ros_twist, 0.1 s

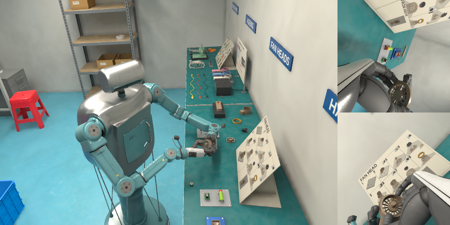R 457 203 173, 10 99 -7, 99 -10 -9, 27, tips 17 18 107, 17 77 108, 6 44 67. L 459 205 166, -3 -82 58, -47 52 71, 53, tips 16 -11 124, 24 -79 125, 6 -79 125. Base. Camera 952 -842 1045, -50 71 -50, 84 54 -7

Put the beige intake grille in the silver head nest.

right_twist: {linear: {x: 0.000, y: 0.000, z: 0.000}, angular: {x: 0.00, y: 0.00, z: 0.00}}
right_gripper: {position: 0.013}
right_thumb: {thumb_x: 0.000, thumb_y: 0.000, thumb_z: 0.000}
right_index: {index_x: 0.000, index_y: 0.000, index_z: 0.000}
right_middle: {middle_x: 0.000, middle_y: 0.000, middle_z: -0.014}
left_twist: {linear: {x: 0.000, y: 0.000, z: 0.000}, angular: {x: 0.00, y: 0.00, z: 0.00}}
left_gripper: {position: 0.056}
left_thumb: {thumb_x: 0.000, thumb_y: 0.029, thumb_z: 0.000}
left_index: {index_x: -0.001, index_y: -0.019, index_z: -0.001}
left_middle: {middle_x: 0.000, middle_y: -0.018, middle_z: 0.001}
cmd_vel: {linear: {x: 0.000, y: 0.000}, angular: {z: 0.00}}
